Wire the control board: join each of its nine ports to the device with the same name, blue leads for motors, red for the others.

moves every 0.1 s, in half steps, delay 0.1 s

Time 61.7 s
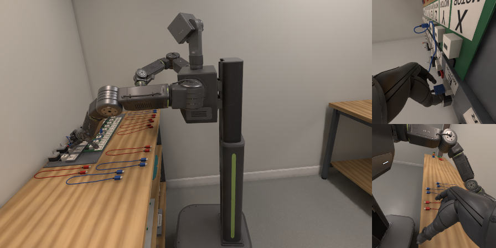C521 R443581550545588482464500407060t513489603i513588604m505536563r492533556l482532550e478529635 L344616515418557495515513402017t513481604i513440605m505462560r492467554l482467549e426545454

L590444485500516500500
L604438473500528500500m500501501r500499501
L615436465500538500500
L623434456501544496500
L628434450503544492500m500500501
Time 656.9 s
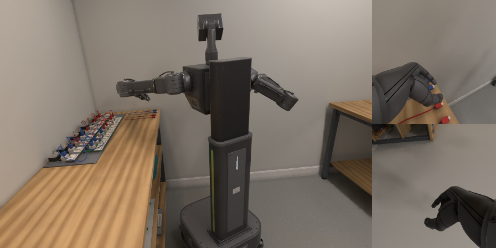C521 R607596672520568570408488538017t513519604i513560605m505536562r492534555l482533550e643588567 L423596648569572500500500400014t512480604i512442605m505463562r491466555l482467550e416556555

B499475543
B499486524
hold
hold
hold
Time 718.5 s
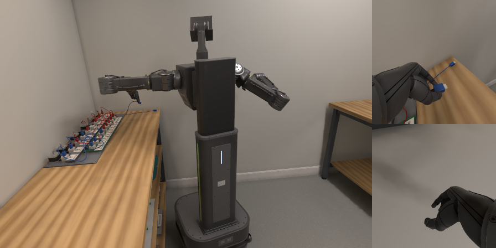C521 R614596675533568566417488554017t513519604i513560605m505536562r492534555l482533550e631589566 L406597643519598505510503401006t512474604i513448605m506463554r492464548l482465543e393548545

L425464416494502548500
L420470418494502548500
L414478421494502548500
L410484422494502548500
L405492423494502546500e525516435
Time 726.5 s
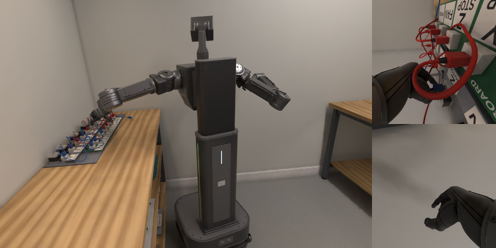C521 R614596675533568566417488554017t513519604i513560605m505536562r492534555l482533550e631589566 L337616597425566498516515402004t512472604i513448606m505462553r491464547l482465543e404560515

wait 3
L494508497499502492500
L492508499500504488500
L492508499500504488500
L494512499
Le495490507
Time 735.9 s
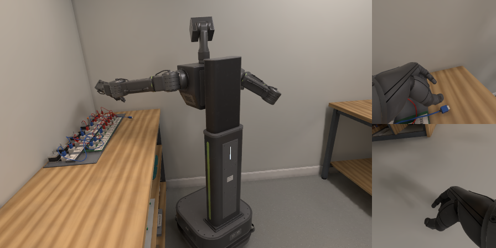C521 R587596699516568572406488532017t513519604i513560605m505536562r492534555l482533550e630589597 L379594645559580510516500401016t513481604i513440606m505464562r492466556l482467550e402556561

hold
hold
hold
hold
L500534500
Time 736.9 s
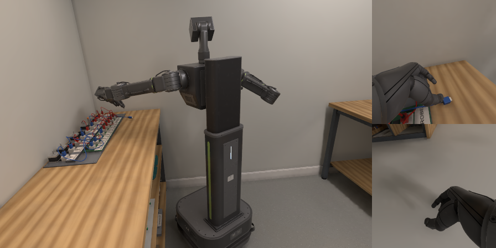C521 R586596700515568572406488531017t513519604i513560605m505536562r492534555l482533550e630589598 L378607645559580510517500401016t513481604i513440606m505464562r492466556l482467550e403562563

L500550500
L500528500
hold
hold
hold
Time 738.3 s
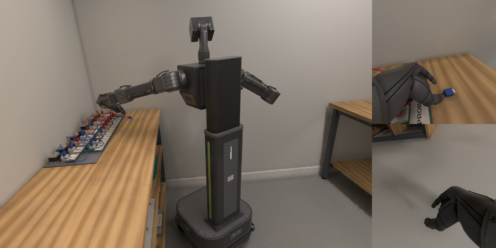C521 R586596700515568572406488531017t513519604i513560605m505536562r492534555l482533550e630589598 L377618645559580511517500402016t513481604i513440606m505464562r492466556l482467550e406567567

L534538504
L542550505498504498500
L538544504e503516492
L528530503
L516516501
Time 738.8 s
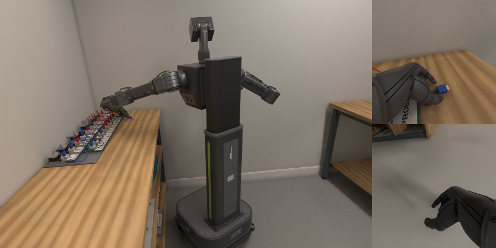C521 R586596700515568572406488531017t513519604i513560605m505536562r492534555l482533550e630589598 L383625646560580509516499401016t513481604i513440606m505464562r492466556l482467550e406571566

hold
L502502498
hold
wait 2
L502500500t500496500i500505500
L502502502
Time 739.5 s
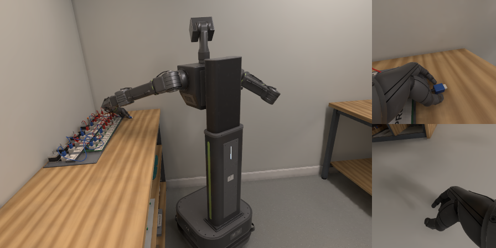C521 R586596700515568572406488531017t513519604i513560605m505536562r492534555l482533550e630589598 L384626646560580509516499401016t513481604i513440606m505464562r492466556l483467550e406571566

Lt500496500i500506500
Lt500496500i500506500
L502500500500500500500t500496500i500506500
Lt499498500
L502500498t500495499i501506498r500500499
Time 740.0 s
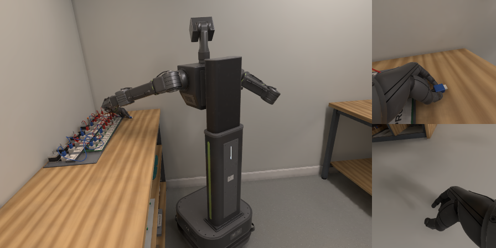C521 R586596700515568572406488531017t513519604i513560605m505536562r492534555l482533550e630589598 L384626646560580509516499401008t513476605i513448606m505463562r492466556l483468550e406571566

Lt501491497i502510496m500500497r500500497l500499499
Lt501489497i502512496l500500498
Lt501488496
L506502499502500498500t501488497m500500497r499500498l500500498
L512502502503498496500t501492498i501508497r499500498l500500498
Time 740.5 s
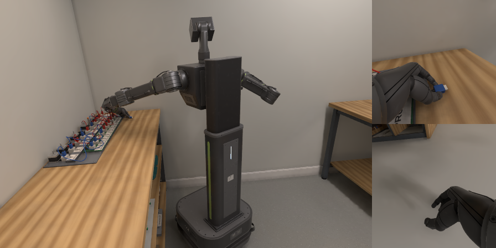C521 R586596700515568572406488531017t513519604i513560605m505536562r492534555l482533550e630589598 L384627646559580509516499401006t513475604i513450606m505463560r492466553l483467548e406571566

L516504503503498494500i501509497m500500497r500500498
L517504505501498492500t501490498i502510497m500500497r500500498l500499498
Lt501489497r500500498
L508498501501500494500t501490498m500500498r500500498l500499498
L504482499t501491498i501509497m500499498r500499498
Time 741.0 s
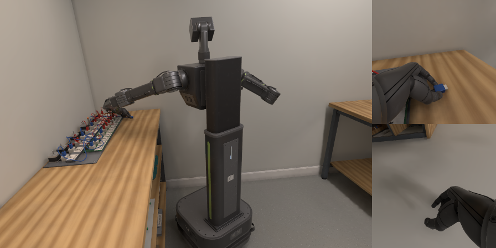C521 R586596700515568572406488531017t513519604i513560605m505536562r492534555l482533550e630589598 L387627647562578511517500401006t513475605i514449606m505463555r492466550l482466545e406572565

L500462498t501490498i501510497l500499499
L492440497t500493498i500507498
L485428495t500494498i500506498m500500501r500499500l500500501
L483428495m500501502r500500501
L485438495m500501503
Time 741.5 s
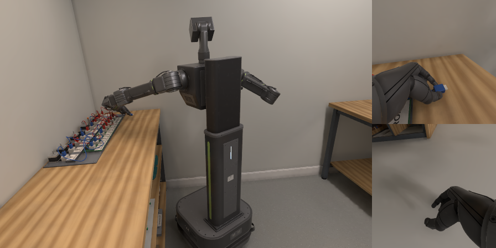C521 R586596700515568572406488531017t513519604i513560605m505536562r492534555l482533550e630589598 L386620647563577511516500401007t512475605i513449606m505462554r492465548l482465544e405569563

L490458496r500500501l500500501
hold
L498490498
L500496498
hold
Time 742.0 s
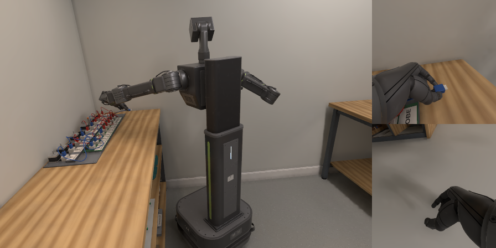C521 R586596700515568572406488531017t513519604i513560605m505536562r492534555l482533550e630589598 L384612647563577511517500401007t512476604i513449606m506463556r492465550l482466545e404565562

hold
L489472494500500512500
L477446490498502526500e487456480
L464418488497502540500
L458404485496502546500
L454398482496502548500
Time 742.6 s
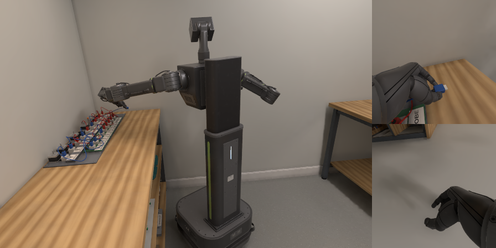C521 R586596700515568572406488531017t513519604i513560605m505536562r492534555l482533550e630589598 L380604646552585509516501401007t512476604i513449606m506463556r492465550l482466545e402558558

L455400480496502550500
L453402480496502550500i501507498r500500501
L453408478495502552500t501494499
L453412476495502552500e498448477
L452416474495502552500e500450476
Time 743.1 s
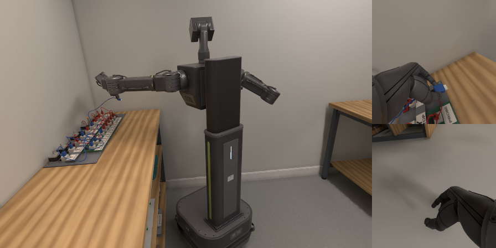C521 R586596700515568572406488531017t513519604i513560605m505536562r492534555l482533550e630589598 L369585642520598506513504401007t512476604i513449606m506463556r492465551l482466545e400546553

L454418474496502550500
L456420472496502550500
L460422473496502550500
L466424472496502550500
L476428472494502546500
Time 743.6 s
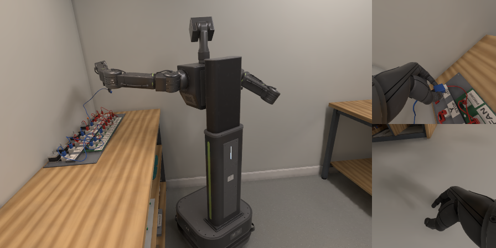C521 R586596700515568572406488531017t513519604i513560605m505536562r492534555l482533550e630589598 L360571637489599503511505401007t513476605i513449606m506463556r492465551l482466545e401540549

L487432471495502544500
L495438471495502540500
L499442469498502538500
L500450474497502532500
L502458478498502526500
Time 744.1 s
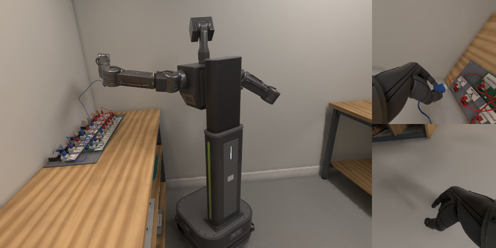C521 R586596700515568572406488531017t513519604i513560605m505536562r492534555l482533550e630589598 L355558632460592501508505400007t513476605i513449606m506463556r492465551l482466545e401536542

L502472486499500518500
L502484490498500510500
hold
hold
hold
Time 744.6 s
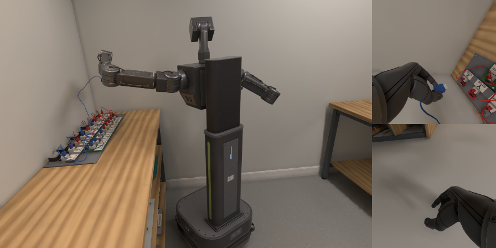C521 R586596700515568572406488531017t513519604i513560605m505536562r492534555l482533550e630589598 L355552629449586500507504400007t513476605i513449606m506463556r492465551l482466545e402535539

hold
hold
hold
L512504465501500506500e505502458
L524510429500500510500
L537516391497502516500
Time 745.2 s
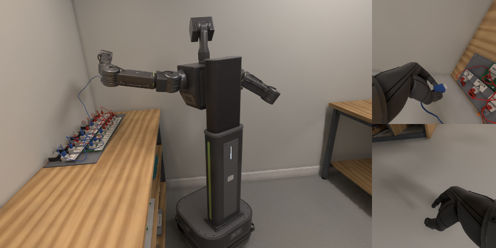C521 R586596700515568572406488531017t513519604i513560605m505536562r492534555l482533550e630589598 L356552627448585500507504400007t513476605i513449606m506463557r492465551l482466545e402535534

L544520368497502518500t500492498
L546524358497502520500t500491498i501508498r500500499
L544528355497500520500t500490497i501510497m500500499l501500499
L540536355495500519500t501490497m500500498r500500498
L536544356495500519500t501489497i502512496l500499498
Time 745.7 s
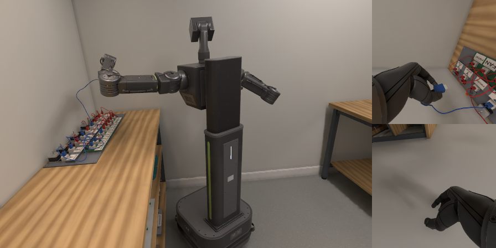C521 R586596700515568572406488531017t513519604i513560605m505536562r492534555l482533550e630589598 L363556604438578500506504400006t512475605i513449606m506463556r492465550l482466545e407544513

L530552357495500517500m500500498r500499498
L521560360495500517500t501489497m500499498e602572387
L515570363495500515500i502512496
L508576366496500513500
L505584371496500513500
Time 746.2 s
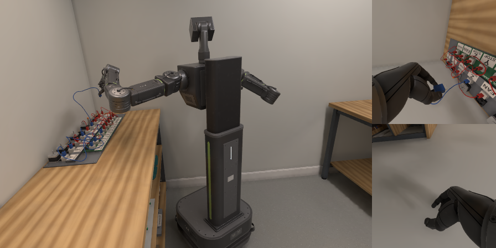C521 R586596700515568572406488531017t513519604i513560605m505536562r492534555l482533550e630589598 L368568574428569498505502400007t512475604i513449606m506462553r492464548l482465543e430560486

L502590377496500512500e625548432
L497604396498500510500t501490498i502511497r499500499e610540449
L492618415499500506500t501493499i501507498r499500500e586536468
L489626443499500504500t501494499i501506498m500501502r500500501l500501501e558528483
L488626464r500501502l501501502e536528494
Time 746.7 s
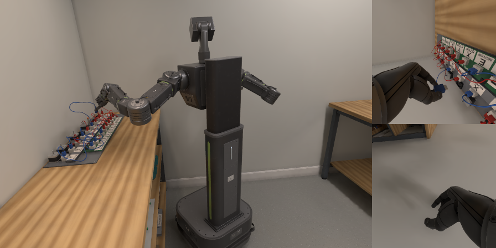C521 R586596700515568572406488531017t513519604i513560605m505536562r492534555l482533550e630589598 L367585554423564497504501400007t512475605i513449606m506462553r491464547l482465543e448567476

L491612480t501493498m500500503e518526501
L494596489t501492498i501508498e509526506
L499578496t501491497i501509497m499500500e505524507
L500564498t501490497i501510497m500500499r500499499l500500499e503520507
L500544500t501491498i501509497m500500498e501514504
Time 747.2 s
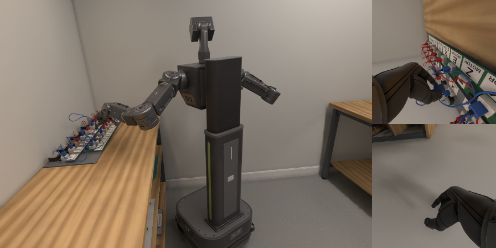C521 R586596700515568572406488531017t513519604i513560605m505536562r492534555l482533550e630589598 L365607549422563497504501400007t512475605i513449606m505463556r491465549l482466545e452572476

L500526500t501494499i501506499m500500499
L500512500m500500501r500500501l500500501
Li501506498r500501501
Li501507498m500500502r500501501
hold
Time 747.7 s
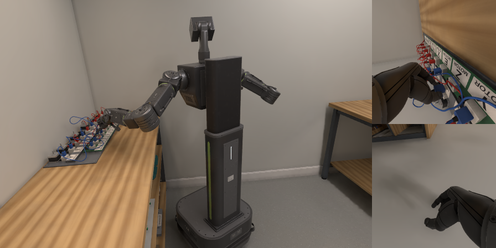C521 R586596700515568572406488531017t513519604i513560605m505536562r492534555l482533550e630589598 L365613549422563497504501400007t513476605i513449606m505463556r492465550l482466545e453574477

hold
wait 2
L500500502
hold
hold
L500500502
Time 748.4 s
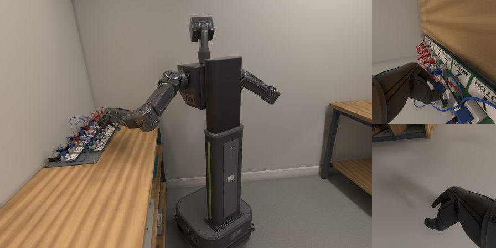C521 R586596700515568572406488531017t513519604i513560605m505536562r492534555l482533550e630589598 L365613549422563497504501400007t513476605i513449606m505463557r492465550l482466545e452574477

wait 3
L498502500501498494500
L498506502502496490500
L498510502502496490500
L498510500
L500510500
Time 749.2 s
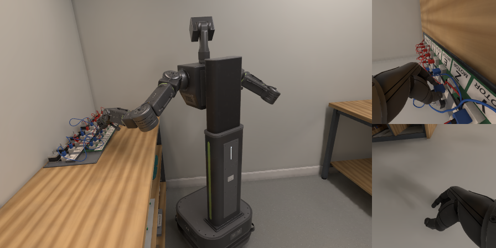C521 R586596700515568572406488531017t513519604i513560605m505536562r492534555l482533550e630589598 L365614549425566496506501400007t513476605i513449606m505463557r492465550l482466545e451574477

L502506500
L505504505
L509502506
L511500508
L513500508
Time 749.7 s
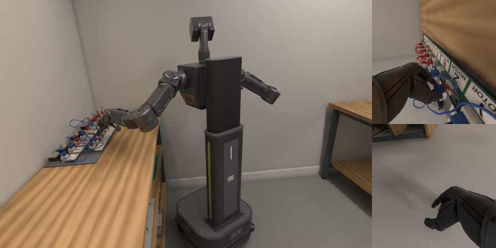C521 R586596700515568572406488531017t513519604i513560605m505536562r492534555l482533550e630589598 L366615550426567496506502400007t513476605i513449606m505463557r492465550l482466545e451575477

L512500510
L512500510
L509500508e498494498
L507500505e497488495
hold
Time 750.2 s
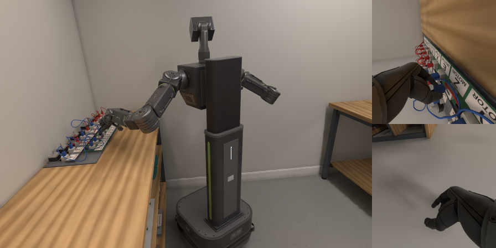C521 R586596700515568572406488531017t513519604i513560605m505536562r492534555l482533550e630589598 L368615551426567496507501400007t513476605i513449606m505463557r492465550l482466545e452576478

hold
L496498499
L493498495
L487498492
L486498489
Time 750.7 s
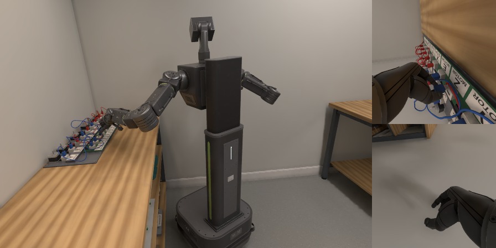C521 R586596700515568572406488531017t513519604i513560605m505536562r492534555l482533550e630589598 L368615551426567496506501400007t513476605i513449606m505463557r492465550l482466545e451574477

L486498489
L489498492
L493498495
hold
hold
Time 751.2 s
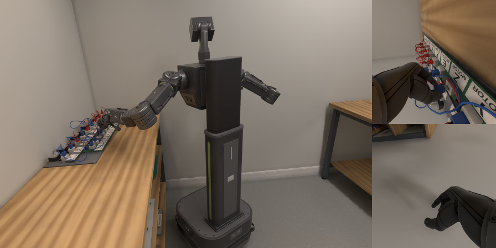C521 R586596700515568572406488531017t513519604i513560605m505536562r492534555l482533550e630589598 L366615549426567496506502400007t513476605i513449606m505463557r492465550l482466545e450572477

hold
hold
L501500496501498504500
L503500494505498509500
hold
hold
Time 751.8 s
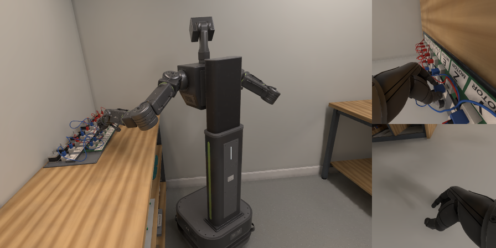C521 R586596700515568572406488531017t513519604i513560605m505536562r492534555l482533550e630589598 L365615549424565496507503400007t513476605i513449606m505463557r492465550l482466545e451572477

hold
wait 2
L500500502502498498500
L500500502503498496500
L500502502
L500502502502498498500
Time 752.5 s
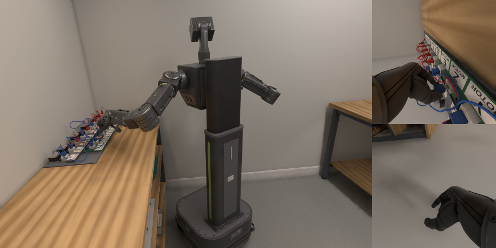C521 R586596700515568572406488531017t513519604i513560605m505536562r492534555l482533550e630589598 L366615549424564497508504400007t513476605i513449606m505463557r492465550l482466545e452574477

L500504500
L500504500500500500500
L500504498500506500500
L500504498500512500500
L500504498500506500500
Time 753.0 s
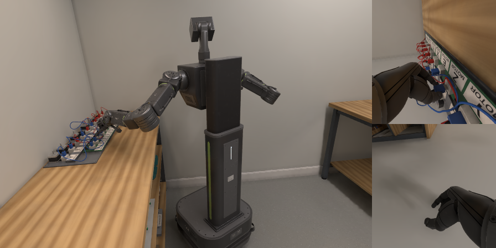C521 R586596700515568572406488531017t513519604i513560605m505536562r492534555l482533550e630589598 L366615549424565497508505400007t512476605i513449606m505463557r492465550l482466545e452574477

L500504502500494500500
L499504504500484500500t501493498
L499504504500482500500t501491498i501509497m500500499
L498502502500490500500i502510497r500499499e507524507
L498502500500500500500t502490497i502511496m500500498l500500499e492484497
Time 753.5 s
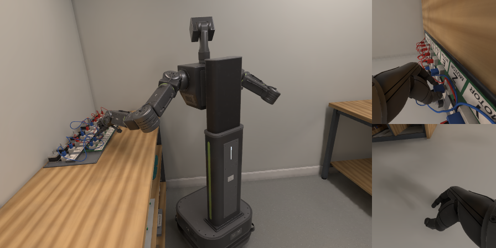C521 R586596700515568572406488531017t513519604i513560605m505536562r492534555l482533550e630589598 L366616549424565495510505401007t512475605i513449606m505463556r492465550l482466545e453576477

L498502500500506500500t503488497i502511496m500500498r500499498l500499498e487468492
Li502512496m500500498e491476494
hold
Lm500499499r500500499
hold
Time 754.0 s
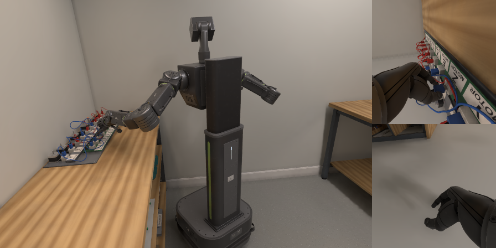C521 R586596700515568572406488531017t513519604i513560605m505536562r492534555l482533550e630589598 L366616549424565496510506401006t512475605i514449606m506463554r492464548l481465543e452574477

hold
L500504500500498500500t504480493i503520492
Lt506469486i506530484m500501501r500500501
L500506500502496500500t506465483i507533481m500501500
L500506500504494501500r500499500
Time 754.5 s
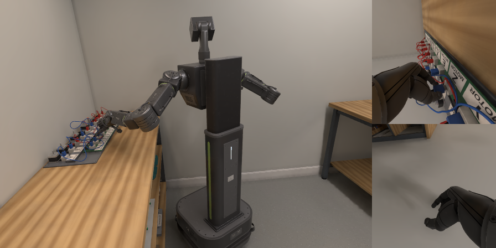C521 R586596700515568572406488531017t513519604i513560605m505536562r492534555l482533550e630589598 L366616549424565496510506401006t511474604i513450606m506462553r492464547l481465543e452574477

L498508498506492501500t507466483
L498510498508492501500m500499499
L498510498508492499500e510516504
L498510498506494499500e506510501
Le502504500
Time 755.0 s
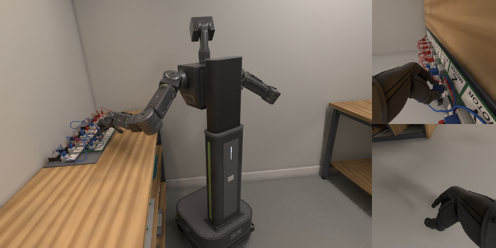C521 R586596700515568572406488531017t513519604i513560605m505536562r492534555l482533550e630589598 L366616549423564495514510402005t510473604i513450606m506462553r492463548l481465543e455579478

hold
hold
L496508497500498500500t511467483r500500499
Lt513468483
Lt514468483i507534480
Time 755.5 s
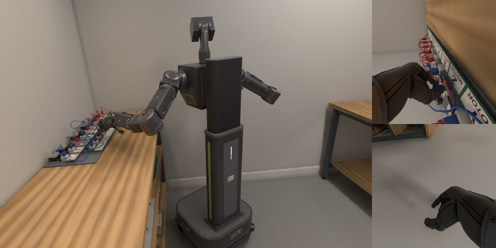C521 R587596700515568572406488531017t513519604i513560605m505536562r492534555l482533550e630589598 L366617549423564495516511402005t510473604i513449606m506462552r492463547l481465543e455579478

Lt514468483
hold
Lt513468483
hold
hold
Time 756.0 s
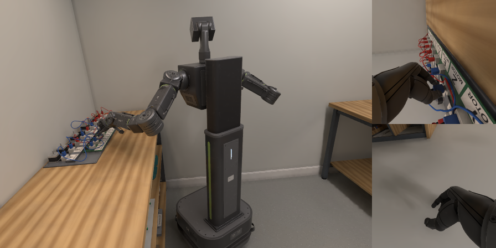C521 R587596700515568572406488531017t513519604i513560605m505536562r492534555l482533550e630589598 L366616549423564495516511402005t513473604i513450606m506462552r492464547l481465543e456580478

hold
L492510499499504492500
L492510499500508486500
L492510499500508486500
L494512499
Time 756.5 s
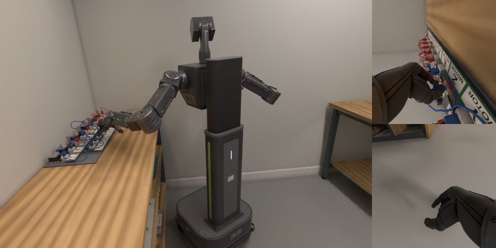C521 R587596700515568572406488531017t513519604i513560605m505536562r492534555l482533550e630589598 L366616549425566496514511402005t514474604i513450606m506462552r492464547l481465543e454577477

L494514499
L494516499
L494518501
L494520501
L494520499
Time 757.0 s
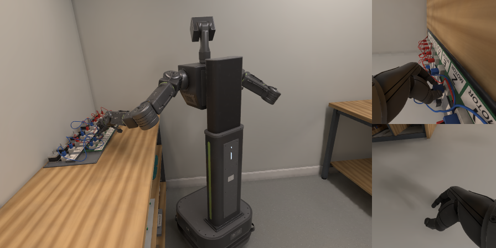C521 R587596700515568572406488531017t513519604i513560605m505536562r492534555l482533550e630589598 L366616549427568498513510401005t514474604i513450606m506462552r492464547l481465543e451572477

L494522499
L492520499
L492520499
hold
hold
L492518499501502496500
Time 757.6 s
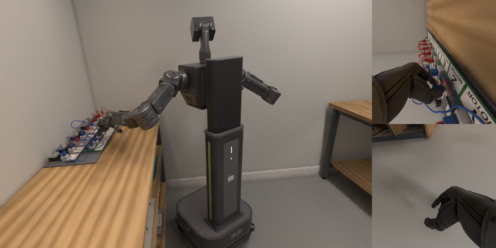C521 R587596700515568572406488531017t513519604i513560605m505536562r492534555l482533550e630589598 L366617549426568498513511401005t514474604i513450606m506462552r492464547l481465543e451572477

L492514499498504498500
L492512497498508498500
L492512497496512497500
L492510497496514497500
L492510499496516499500
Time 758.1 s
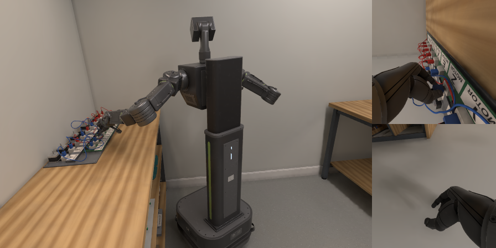C521 R587596700515568572406488531017t513519604i513560605m505536562r492534555l482533550e630589598 L366616549427568501508509401005t516474604i513450606m506462552r492464547l481465543e449568476

L494510499496514499500
L494512499496512499500
L496512501498508498500
L496512501
hold
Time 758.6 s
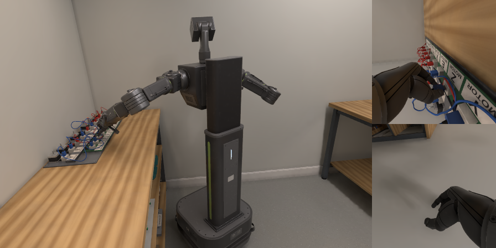C521 R587596700515568572406488531017t513519604i513560605m505536562r492534555l482533550e630589598 L366616548427568506499507400005t518474604i513450606m506462552r492464547l481465543e443554476

hold
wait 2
L494512501498500498500
L491510503496500499500
L491510503494500499500
L491510505492500499500
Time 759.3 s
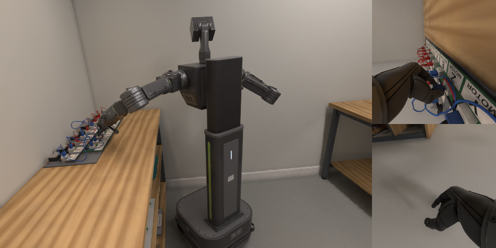C521 R587596700515568572406488531017t513519604i513560605m505536562r492534555l482533550e630589598 L366616548427568505498506400005t518474604i513450606m506462552r492464547l481465543e442553477

hold
L491510505494500497500
hold
L491512503496498497500
hold
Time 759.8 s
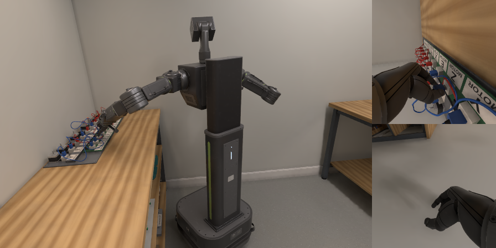C521 R587596700515568572406488531017t513519604i513560605m505536562r492534555l482533550e630589598 L365616549427568503498502400005t520475604i513452605m506462552r492464547l481465543e441554477

hold
hold
hold
L494510501501498496500t499479493i504521491m500502510r500503509l501502507
L496510501503494496500t495482495i503514495m500502508r500502507l501502505
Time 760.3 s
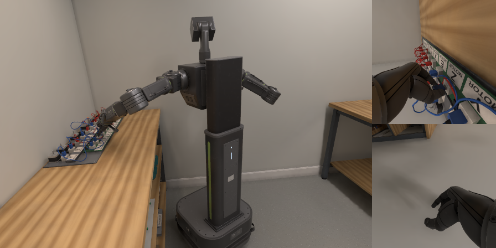C521 R587596700515568572406488531017t513519604i513560605m505536562r492534555l482533550e630589598 L365616549427569501499501400005t520475604i513452605m506462553r492464547l481465543e442555477

L496508501503492496500t497471489i505524488m500500503r500501503l501501502
L500506500505490497500t501468486i505528484m500500497r500500498l500500498
L500504498504490499500t505469486i505530483
L502504498504490499500t506469486i506529484m500500497r500500498l500500498
L502504498502492500500t506469486r500500498
